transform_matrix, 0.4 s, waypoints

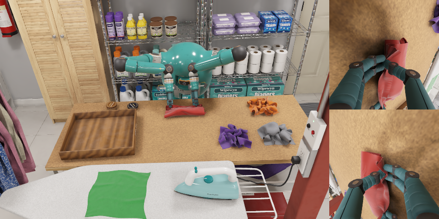R 438 -115 33, 50 4 -87, -86 -6 -50, 0, tips 0 -5 142, 12 7 145, -12 7 145. L 426 51 34, 53 5 -85, 84 7 53, 0, tips 0 5 142, 12 -5 144, -12 -6 145. Base. Camera 1967 -32 1102, -81 -6 -58, -4 100 -5
right matrix: 0.074 -0.863 0.500 0.438 -0.997 -0.065 0.036 -0.115 0.001 -0.501 -0.865 0.033; gripper: 0.000; thumb: 0.000 -0.005 0.142; index: 0.012 0.007 0.145; middle: -0.012 0.007 0.145
left matrix: -0.092 0.844 0.528 0.426 0.996 0.075 0.055 0.051 0.007 0.531 -0.847 0.034; gripper: 0.000; thumb: 0.000 0.005 0.142; index: 0.012 -0.005 0.144; middle: -0.012 -0.006 0.145
base: 0.000 0.000 0.000

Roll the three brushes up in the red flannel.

right matrix: 0.074 -0.863 0.500 0.440 -0.997 -0.064 0.036 -0.115 0.001 -0.501 -0.865 0.039; thumb: 0.000 -0.001 0.140; index: 0.012 0.003 0.143; middle: -0.012 0.002 0.143
left matrix: -0.092 0.848 0.522 0.427 0.996 0.077 0.052 0.051 0.004 0.525 -0.851 0.039; thumb: 0.000 0.001 0.140; index: 0.012 -0.002 0.143; middle: -0.012 -0.002 0.143
